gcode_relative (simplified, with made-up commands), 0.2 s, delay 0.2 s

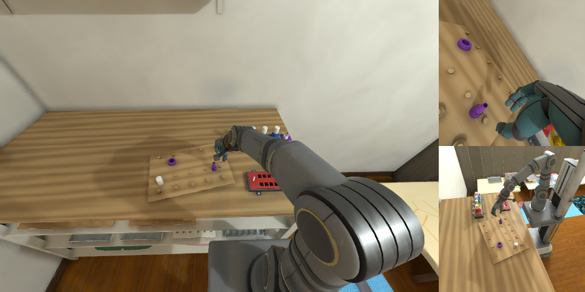R 453 136 82, 0 0 -100, 92 39 0, 29, tips 13 19 104, 21 60 105, 5 60 105. Base. Camera 20 157 583, 70 -2 -72, -3 -100 0

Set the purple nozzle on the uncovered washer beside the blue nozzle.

G91 G1 X-1.3 Y2.2 Z0.4
